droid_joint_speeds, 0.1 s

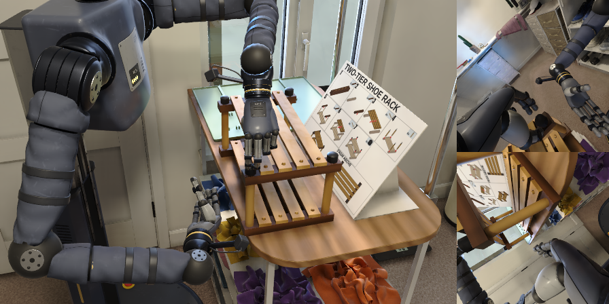R joints -14 32 -14 99 119 -79 55, 291 -99 128, -30 77 56, 24 63 -74, 96, tips 15 -12 123, 21 106 124, 4 106 125, -13 107 122, -28 104 102. L joints 92 19 -100 110 81 -45 14, 404 -98 222, 0 0 -100, -15 99 0, 33, tips 15 -23 124, 24 -71 125, 6 -71 125, -10 -40 66, -21 -39 60. Torso joints 816. Base. Camera 461 -967 806, -10 83 -55, 99 12 -1

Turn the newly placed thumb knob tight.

[0.01, 0.00, 0.00, 0.00, 0.00, 0.00, 0.00, 0.00, 0.000, 0.000, 0.000, 0.000, 0.000, 0.000, 0.000, 0.000, 0.000, 0.000, 0.000, 0.000, 0.000, 0.000, 0.000, -0.09, -0.01, -0.06, 0.01, -0.15, 0.05, 0.06, 0.66, 0.000, 0.000, 0.000, 0.000, 0.000, 0.000, 0.000, 0.000, 0.000, 0.000, 0.000, 0.000, 0.000, 0.000, 0.000, 0.001, 0.000, 0.000, 0.00]
